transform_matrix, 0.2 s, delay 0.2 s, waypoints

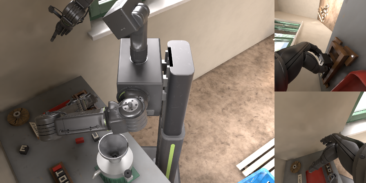R 430 -209 458, 62 23 -75, 3 -96 -26, 81, tips 13 -10 103, 18 89 104, 3 90 105, -11 90 102, -24 88 86. L 323 -155 51, 29 -55 -79, 80 59 -11, 35, tips 13 -14 104, 20 -62 105, 6 -62 105, -9 -35 47, -18 -35 43. Base. Camera 48 771 1170, 1 -67 -74, -100 -1 0
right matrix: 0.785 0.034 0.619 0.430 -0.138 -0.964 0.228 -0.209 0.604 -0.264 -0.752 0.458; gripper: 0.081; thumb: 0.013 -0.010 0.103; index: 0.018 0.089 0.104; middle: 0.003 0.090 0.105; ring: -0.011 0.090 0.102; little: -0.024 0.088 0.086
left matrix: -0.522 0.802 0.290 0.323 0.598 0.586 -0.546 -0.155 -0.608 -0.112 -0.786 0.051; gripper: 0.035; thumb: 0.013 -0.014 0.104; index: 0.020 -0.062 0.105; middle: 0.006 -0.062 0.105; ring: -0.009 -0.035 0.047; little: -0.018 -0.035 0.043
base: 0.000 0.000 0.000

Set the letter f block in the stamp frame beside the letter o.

right matrix: 0.781 0.026 0.623 0.429 -0.147 -0.963 0.224 -0.209 0.607 -0.267 -0.749 0.458
left matrix: -0.496 0.800 0.337 0.326 0.616 0.598 -0.512 -0.152 -0.612 -0.046 -0.790 0.046; gripper: 0.020; thumb: 0.014 -0.033 0.100; index: 0.019 -0.052 0.103; middle: 0.005 -0.052 0.102; ring: -0.008 -0.034 0.048; little: -0.017 -0.034 0.044
